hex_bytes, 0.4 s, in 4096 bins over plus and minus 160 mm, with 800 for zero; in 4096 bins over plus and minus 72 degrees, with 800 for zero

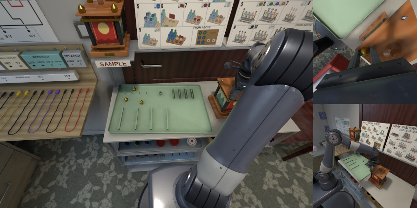R 383 498 457, 0 100 0, 37 0 93, 31. Base. Camera 691, 0 78 62, 100 0 0

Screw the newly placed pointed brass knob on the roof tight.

7FC7FC7FA8048022F9B70800800800
